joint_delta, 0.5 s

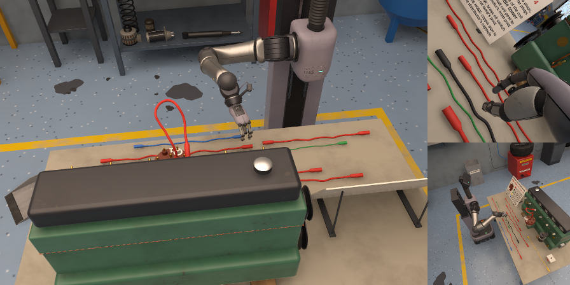R joints 125 112 69 125 -91 -63 0, 393 -332 97, 9 8 -99, 96 27 11, 2, tips 17 32 105, 17 64 105, 4 29 64, -11 64 102. Torso joints 583. Base. Camera 1386 -508 1102, -69 4 -72, 10 99 -4

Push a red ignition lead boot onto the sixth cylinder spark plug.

R452515472527367495683499t501500499i501500500m500500500r500500499 B500500500
